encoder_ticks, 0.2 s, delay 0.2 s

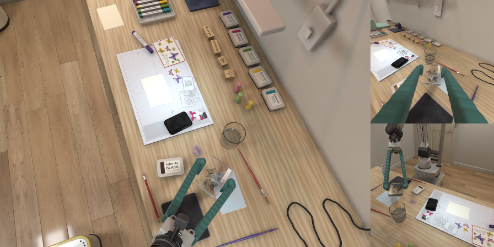R joints -5 11 126 102 23 58, 891 233 94, 65 44 -62, 56 -83 -1, 86. Torso joints 151. Camera 702 128 899, 19 35 -92, 94 -34 6
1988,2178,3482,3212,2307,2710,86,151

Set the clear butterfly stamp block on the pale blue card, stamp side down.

2030,2213,3468,3249,2317,2653,77,152
